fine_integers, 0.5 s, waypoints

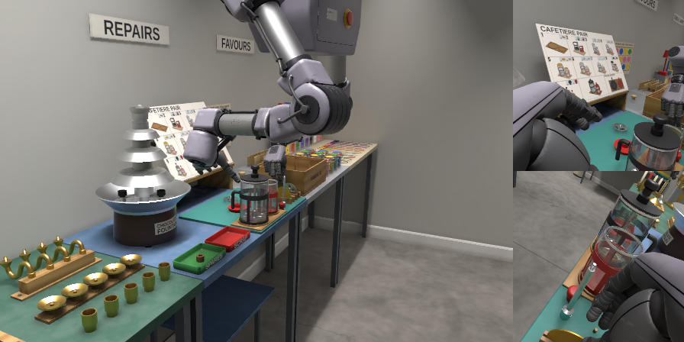R 305 -378 104, -17 -3 -99, -17 98 0, 16, tips 15 31 124, 22 62 125, 5 63 125, -11 40 66, -27 38 59. L 200 82 241, -6 -73 -68, -92 31 -25, 96, tips 15 10 124, 26 -103 125, 5 -104 125, -16 -104 121, -39 -101 104. Base. Camera -552 973 513, 57 -79 -23, -81 -59 1
30483,-37839,10399,2599,-29574,180,1606,1536,3135,12429,2179,6208,12528,500,6274,12521,-1130,3999,6568,-2707,3772,5911,20010,8167,24130,13490,-21099,8685,9600,1515,997,12371,2563,-10269,12536,500,-10436,12524,-1595,-10450,12150,-3943,-10071,10393,0,0,0

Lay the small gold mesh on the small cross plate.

29846,-37848,7160,2608,-29580,193,1621,1552,3094,12426,2200,6286,12536,500,6291,12519,-1129,3998,6546,-2733,3766,5920,20024,8187,24141,13501,-21093,8657,9600,1505,995,12402,2570,-10431,12516,500,-10419,12526,-1604,-10448,12148,-3999,-10071,10392,-13,8,0
